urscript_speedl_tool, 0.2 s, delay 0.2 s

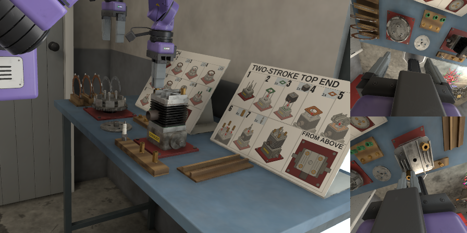R -38 174 948, 0 100 1, 41 1 -91, 12. L -219 67 1183, 0 100 0, 61 0 -79, 94. Base. Camera 371, 2 28 96, 100 -8 0

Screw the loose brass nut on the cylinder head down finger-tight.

speedl(in_tool([0.000, 0.000, 0.000, 0.00, 0.00, 1.16]), a=5) # right
rq_move(255) # right
speedl(in_tool([0.000, 0.000, 0.000, 0.00, 0.00, 0.00]), a=5) # left
rq_move(0) # left
set_base([0.000, 0.000, 0.00])
